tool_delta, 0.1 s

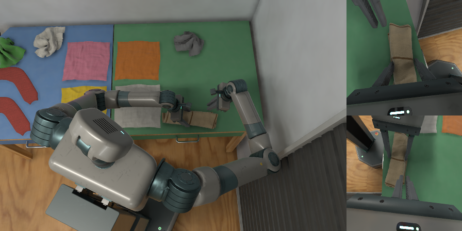R 196 1435 564, -34 94 3, 8 0 100, 10. L 87 1516 531, 41 91 -3, -8 0 -100, 72. Base. Camera 2357, 1 94 34, 100 -1 0

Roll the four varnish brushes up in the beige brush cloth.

R500500500 L499502500500499500497 B500500500
